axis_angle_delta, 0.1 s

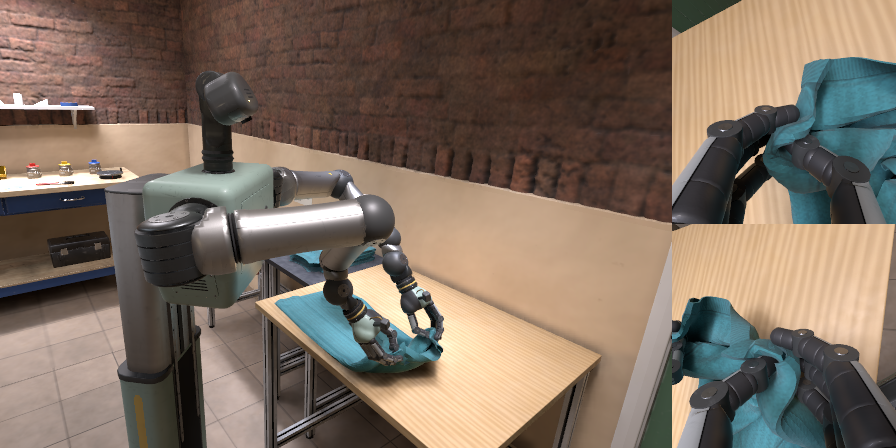R 465 103 90, 64 0 -76, -47 -79 -40, 3, tips 0 -12 145, 23 -2 145, 0 9 148, -23 1 146. L 584 225 91, 53 -33 -78, -81 -46 -36, 0, tips 0 5 144, 23 3 143, 0 -13 149, -23 2 144. Base. Camera 409 -835 737, -11 95 -30, 99 12 4

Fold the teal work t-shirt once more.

right position: 0.4 -0.4 0.0; gripper: 0.0; thumb: 0.0 1.8 -0.8; index: 0.0 -0.6 -0.3; middle: 0.0 -1.4 -0.6; ring: 0.0 -0.8 -0.3
left position: 0.4 -0.4 0.0; thumb: 0.0 -1.3 -0.7; index: 0.0 0.0 0.0; middle: 0.0 1.5 -0.6; ring: 0.0 0.2 -0.2
base: -0.3 0.3 0.0
